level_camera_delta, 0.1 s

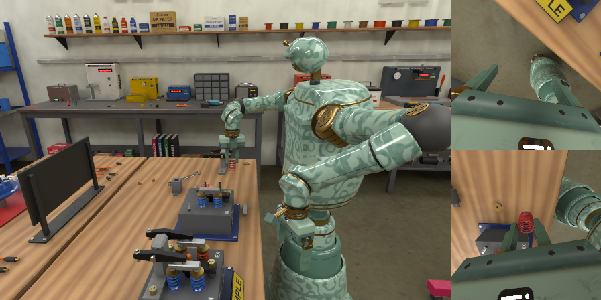R 25 481 1159, 0 100 0, 98 0 18, 32. L 176 525 612, 0 100 0, -31 0 95, 110. Base. Camera 661, 0 35 94, 100 1 0

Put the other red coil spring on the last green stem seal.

R483483450499500501468 L500500500500500500500 B500500500
